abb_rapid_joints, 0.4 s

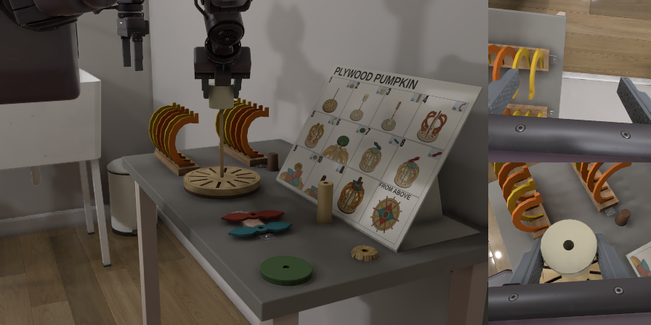R joints 105 51 -106 127 -35 -1 -83, 438 9 976, 25 66 -71, 93 -36 0, 53. L joints 8 128 -5 128 -67 32 130, 343 380 1006, 0 0 -100, 0 100 0, 110. Torso joints 677. Base. Camera -16 -1044 1146, 42 87 -28, 90 -44 0
T_ROB_R: MoveAbsJ [104.5,50.9,-106.5,126.9,-35.5,-1.3,-82.8], vmax, fine, tool0;
T_ROB_R: g_MoveTo 53.0;
T_ROB_L: MoveAbsJ [7.7,128.2,-5.1,127.9,-67.4,31.5,129.9], vmax, fine, tool0;
T_ROB_L: g_MoveTo 110.0;
Set_torso [676.7];
Set_base [0.0,0.0,0.0];

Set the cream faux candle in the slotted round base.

T_ROB_R: MoveAbsJ [96.4,49.0,-112.6,123.4,-27.2,-7.0,-91.9], vmax, fine, tool0;
T_ROB_R: g_MoveTo 42.5;
T_ROB_L: MoveAbsJ [7.7,128.2,-5.1,127.9,-67.5,31.7,129.9], vmax, fine, tool0;
Set_base [0.0,-0.1,0.0];
